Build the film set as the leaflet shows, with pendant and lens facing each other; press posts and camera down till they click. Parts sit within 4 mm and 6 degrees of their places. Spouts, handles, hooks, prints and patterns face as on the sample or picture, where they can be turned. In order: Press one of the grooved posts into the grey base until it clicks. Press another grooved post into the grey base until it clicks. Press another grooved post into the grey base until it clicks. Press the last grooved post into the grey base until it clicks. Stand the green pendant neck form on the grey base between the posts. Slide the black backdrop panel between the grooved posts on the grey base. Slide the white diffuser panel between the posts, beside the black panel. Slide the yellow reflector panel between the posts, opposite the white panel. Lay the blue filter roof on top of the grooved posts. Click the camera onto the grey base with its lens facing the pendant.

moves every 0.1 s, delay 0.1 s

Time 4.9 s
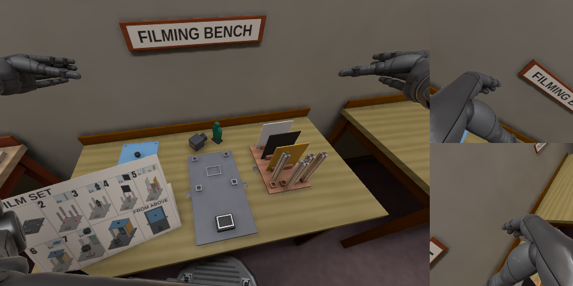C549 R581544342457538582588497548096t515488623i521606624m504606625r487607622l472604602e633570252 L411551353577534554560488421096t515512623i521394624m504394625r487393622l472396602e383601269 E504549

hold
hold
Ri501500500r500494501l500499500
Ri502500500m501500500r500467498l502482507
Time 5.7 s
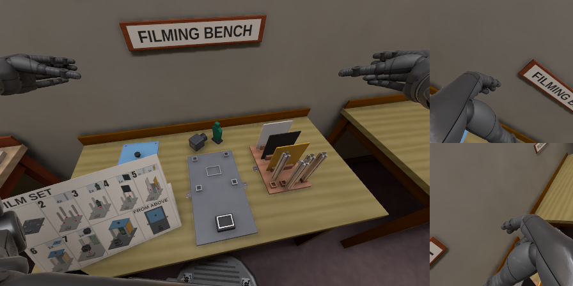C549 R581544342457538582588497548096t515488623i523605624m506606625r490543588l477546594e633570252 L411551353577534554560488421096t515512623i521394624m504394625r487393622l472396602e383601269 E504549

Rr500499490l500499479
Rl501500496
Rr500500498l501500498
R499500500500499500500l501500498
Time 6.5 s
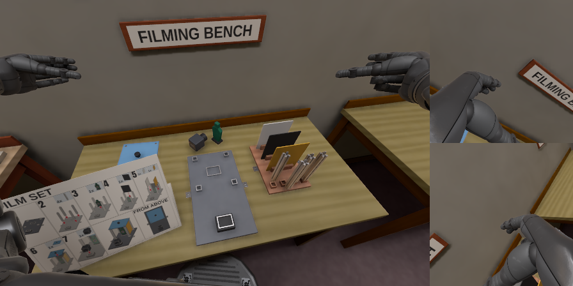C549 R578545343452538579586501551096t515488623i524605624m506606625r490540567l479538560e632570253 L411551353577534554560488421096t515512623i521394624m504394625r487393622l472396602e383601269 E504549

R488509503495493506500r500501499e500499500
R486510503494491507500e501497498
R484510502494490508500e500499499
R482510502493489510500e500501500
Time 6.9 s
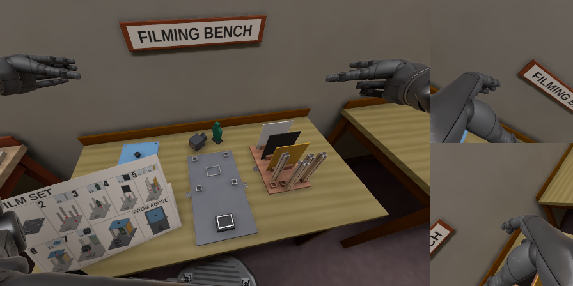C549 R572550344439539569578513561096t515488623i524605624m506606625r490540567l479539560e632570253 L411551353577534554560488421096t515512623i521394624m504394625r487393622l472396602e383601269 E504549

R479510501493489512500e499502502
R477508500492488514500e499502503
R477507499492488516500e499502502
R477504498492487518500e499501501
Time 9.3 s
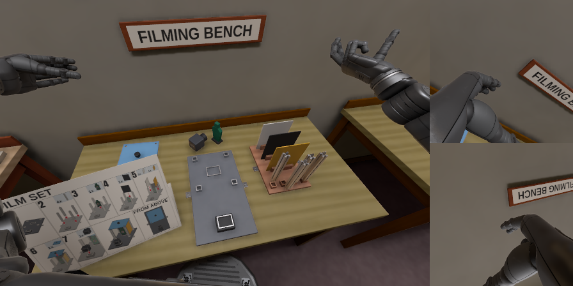C549 R606546381531447579422534553096t515488623i524605624m506606625r490540567l479539560e629577257 L411551353577534554560488421096t515512623i521394624m504394625r487393622l472396602e383601269 E504549

R547574509472517531500e498505501
R540579501470516530500e499502501
R531578494470515531500e499501502
R524575487472515533500e498504502
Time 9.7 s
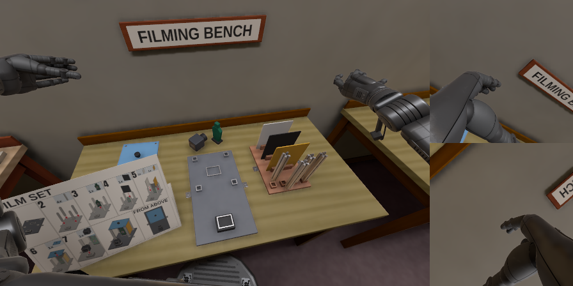C549 R628585384564511576424522561096t515488623i524605624m506606625r490540567l479539560e628579257 L411551353577534554560488421096t515512623i521394624m504394625r487393622l472396602e383601269 E504549

R518569481475515535500e499503501
R513560477477515535500
R509552474478516536500
R504545473480516535500
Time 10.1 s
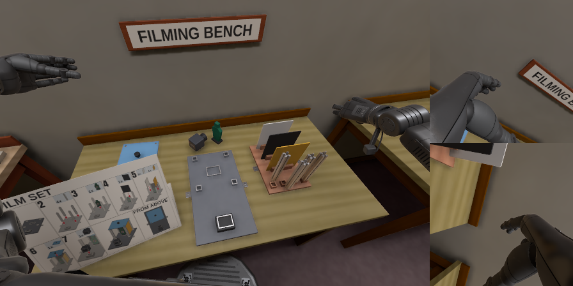C549 R633610376561559553430509570096t515488623i524605624m506606625r490540567l479539560e628580257 L411550353577534554560488421096t515512623i521394624m504394625r487393622l472396602e383600269 E504549

R499539473481515534500e500499500
R495532474482514533500e501497500
R492524476484513531500e501497500
R489519477485513529500e500500500
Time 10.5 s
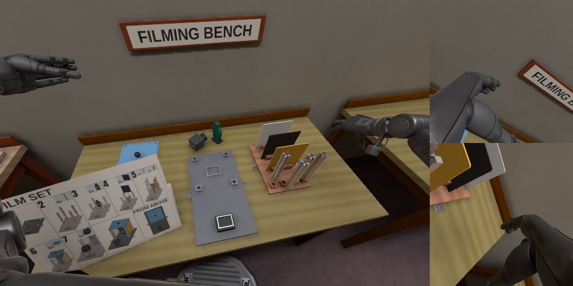C549 R631629362526595519447498584096t515488623i524605624m506606625r490540567l479539560e628579257 L411551353577534554560488421096t515512623i521394624m504394625r487393622l472396602e383600269 E504549

R489511479486512528500e500499500
R488507481487511527500e500499500
R488503483488510525500e500500499
R489500486490508523500
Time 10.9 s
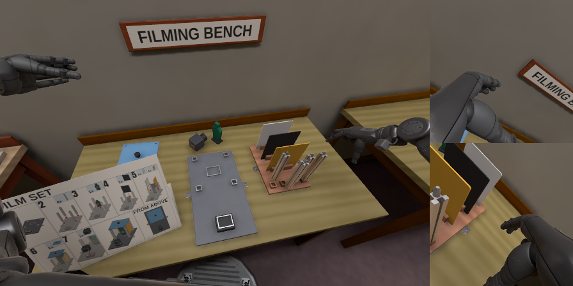C549 R624633353489599499462497593096t515488623i524605624m506606625r490540567l479539560e628579257 L411551353577534554560488421096t515512623i521394624m504394625r487393622l472396602e383601269 E504549

R490497488491508522500e500500500
R491494490492507520500e501497501
R493492491493506518500e501498500
R494492493494505516500
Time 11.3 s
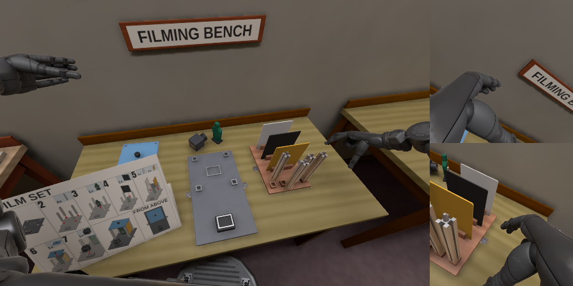C549 R620632349463592491472498596096t515488623i524605624m506606625r490540567l479539560e629579257 L411551353577534554560488421096t515512623i521394624m504394625r487393622l472396602e383601269 E504549

R495492494495505514500
R496492495496504513500
R497493496497503511500e500498500
R497494497498502508500
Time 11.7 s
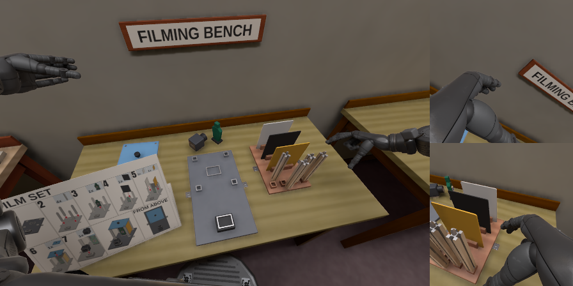C549 R617628347442581488479499598096t515488623i524605624m506606625r490540567l479539560e628579257 L411550353577534554560488421096t515512623i521394624m504394625r487393622l472396602e383600269 E504549

R498494498498502506500
R499496498499502504500
R499498499499501502500
hold
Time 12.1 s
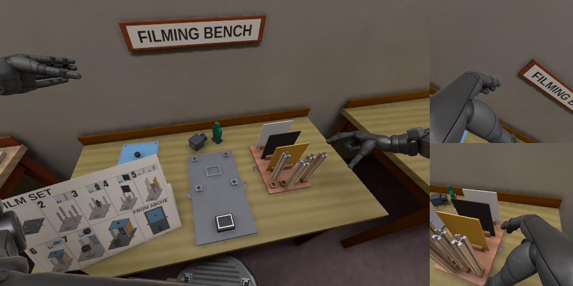C549 R616627346437577488481500598096t515488623i524605624m506606625r490540567l479539560e629579257 L411551353577534554560488421096t515512623i521394624m504394625r487393622l472396602e383601269 E504549

hold
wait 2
R500498499
R499498499
R499498499
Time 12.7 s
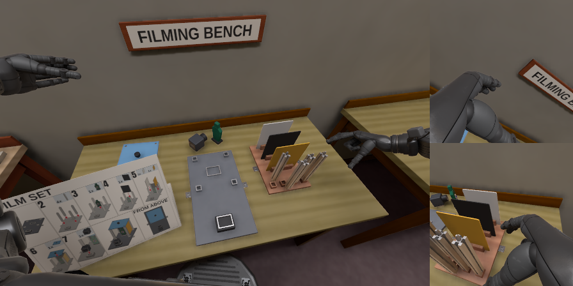C549 R616626346437577488481500598096t515488623i524605624m506606625r490540567l479539560e629579257 L411551353577534554560488421096t515512623i521394624m504394625r487393622l472396602e383601269 E504549

hold
hold
R498501499t500503501i500494501m500497500
R496503499t500509501i500488501m500491500
R495504499t500512501i500486501m500488500
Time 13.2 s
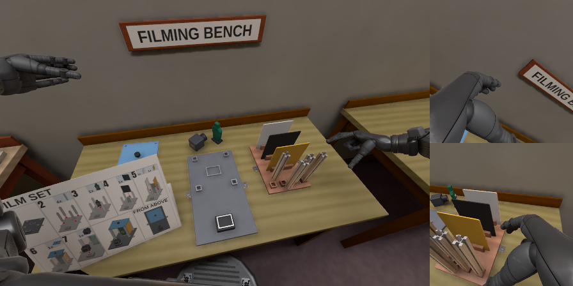C549 R616626346437577488481500598096t515488623i524604625m506606625r490540567l479539560e629579256 L411551353577534554560488421096t515512623i521394624m504394625r487393622l472396602e383601269 E504549

R495504499t500511501i500488500m500488500
R495503498t500511500i500489500m500488500
R495504498t500512500i500489500m500488500
R494506498t500511500i500490500m500488500
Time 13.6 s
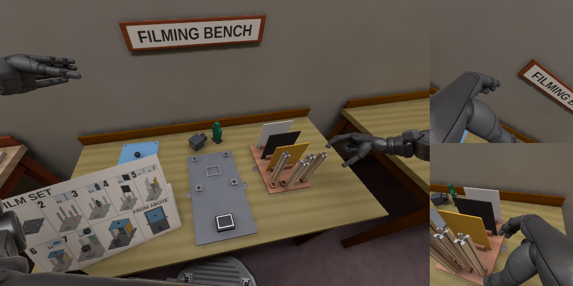C549 R614629346437577488481500598073t515502625i524587626m506592625r490540567l479539560e629580255 L411551353577534554560488421096t515512623i521394624m504394625r487393622l472396602e383601269 E504549

R491509498t500511500i500496500m500490500
R491510498t500503500i500496500m500495500
R491510498500500501500t500503500m500497500
R491510498t500499500i500499500m500499500
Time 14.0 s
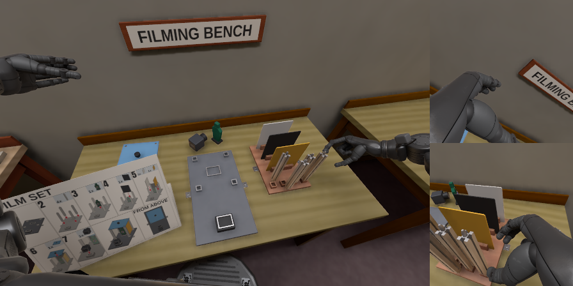C549 R611633345437577488481500598050t515514625i524578626m506579625r490540567l479539560e628582254 L411551353577534554560488421096t515512623i521394624m504394625r487393622l472396602e383601269 E504549

R491510498t500506499i500497499m500496499r500500499l500500499
R493508498t500501500i500500499m500499500l500499500
R494505499t500504500i500498500m500498500l500500499
R495504499t500499500i500501500m500501500l500500501
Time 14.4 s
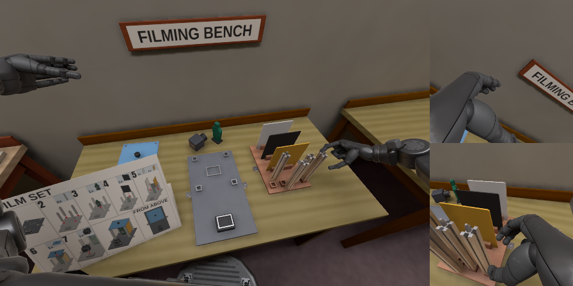C549 R607637344436576488481500598045t515516624i524576625m506576625r490540566l479539559e628583254 L411551353577534554560488421096t515512623i521394624m504394625r487393622l472396602e383601269 E504549

R495504499
R496504499t500499500i500501500
R496504499
hold
